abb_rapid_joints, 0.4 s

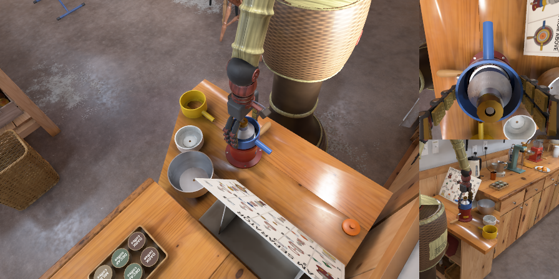R joints 96 32 40 82 0 25 97, -29 -565 143, 0 0 -100, -22 -98 0, 110. Torso joints 410. Base. Camera 209 -1047 921, -35 43 -83, 87 49 -11
MoveAbsJ [96.0,32.4,40.2,81.6,0.0,25.4,96.6], vmax, fine, tool0;
g_MoveTo 110.5;
Set_torso [409.9];
Set_base [0.0,0.0,0.0];

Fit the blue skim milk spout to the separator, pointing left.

MoveAbsJ [96.0,33.2,40.4,81.2,0.1,24.9,96.6], vmax, fine, tool0;
g_MoveTo 103.9;
Set_base [0.1,0.0,0.0];
